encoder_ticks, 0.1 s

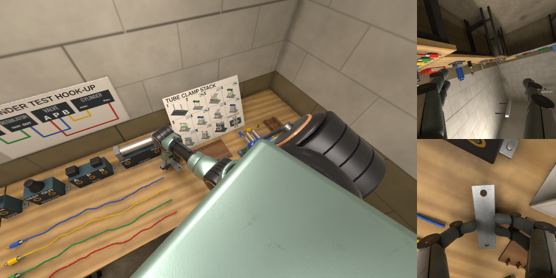R joints 20 0 62 0 -80 83, 528 -243 24, 3 -1 -100, 12 -99 1, 26, tips 0 -23 129, 12 20 130, -12 20 130. L joints -42 21 104 -74 -51 5, 304 502 133, 63 72 -29, -65 69 30, 126, tips 0 75 145, 12 -74 147, -12 -74 147. Torso joints 932. Base. Head -47 54. Camera 104 -53 824, 40 -43 -81, -73 -68 0
2279,2053,2753,2048,1132,2994,26,0,-23,129,12,20,130,-12,20,130,1569,2282,3233,1211,1467,2109,126,0,75,145,12,-74,147,-12,-74,147,932,0,0,2048,1511,2663

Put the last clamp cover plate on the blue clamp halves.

2169,2066,2964,2038,1112,2938,11,0,-19,128,12,16,129,-12,17,129,1568,2282,3234,1210,1467,2110,126,0,75,145,12,-74,147,-12,-74,147,932,0,0,2048,1511,2663
